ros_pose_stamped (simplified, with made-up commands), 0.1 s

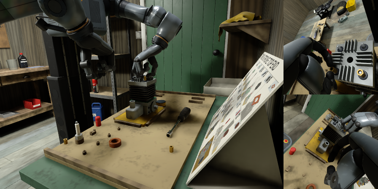R 464 -291 215, 0 0 -100, -5 100 0, 0, tips 17 34 107, 25 58 109, 6 44 75, -13 40 67. L 484 -63 178, 0 1 -100, 76 65 1, 1, tips 17 -34 107, 25 -58 108, 6 -45 63, -13 -42 57. Base. Camera 848 -650 301, -53 81 -26, 84 54 -5
right_pose: {position: {x: 0.4643, y: -0.2907, z: 0.2149}, orientation: {x: 0.025, y: -1.000, z: -0.002, w: 0.000}}
right_gripper: {position: 0.0000}
right_thumb: {thumb_x: 0.0174, thumb_y: 0.0344, thumb_z: 0.1073}
right_index: {index_x: 0.0249, index_y: 0.0577, index_z: 0.1091}
right_middle: {middle_x: 0.0056, middle_y: 0.0437, middle_z: 0.0749}
right_ring: {ring_x: -0.0131, ring_y: 0.0403, ring_z: 0.0672}
left_pose: {position: {x: 0.4844, y: -0.0628, z: 0.1778}, orientation: {x: -0.419, y: -0.908, z: -0.006, w: 0.000}}
left_gripper: {position: 0.0012}
left_thumb: {thumb_x: 0.0170, thumb_y: -0.0340, thumb_z: 0.1067}
left_index: {index_x: 0.0250, index_y: -0.0585, index_z: 0.1081}
left_middle: {middle_x: 0.0056, middle_y: -0.0450, middle_z: 0.0632}
left_ring: {ring_x: -0.0135, ring_y: -0.0421, ring_z: 0.0570}
base: {forward: 0.0000, left: 0.0000, turn_left: 0.000}

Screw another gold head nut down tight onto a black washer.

right_pose: {position: {x: 0.4640, y: -0.2892, z: 0.2156}, orientation: {x: 0.025, y: -1.000, z: -0.001, w: 0.000}}
right_thumb: {thumb_x: 0.0174, thumb_y: 0.0343, thumb_z: 0.1073}
right_index: {index_x: 0.0249, index_y: 0.0576, index_z: 0.1084}
right_middle: {middle_x: 0.0056, middle_y: 0.0444, middle_z: 0.0749}
right_ring: {ring_x: -0.0131, ring_y: 0.0404, ring_z: 0.0667}
left_pose: {position: {x: 0.4853, y: -0.0599, z: 0.1777}, orientation: {x: -0.187, y: -0.982, z: -0.001, w: -0.002}}
left_gripper: {position: 0.0014}
left_thumb: {thumb_x: 0.0171, thumb_y: -0.0339, thumb_z: 0.1067}
left_index: {index_x: 0.0249, index_y: -0.0581, index_z: 0.1080}
left_middle: {middle_x: 0.0056, middle_y: -0.0450, middle_z: 0.0631}
left_ring: {ring_x: -0.0133, ring_y: -0.0413, ring_z: 0.0577}
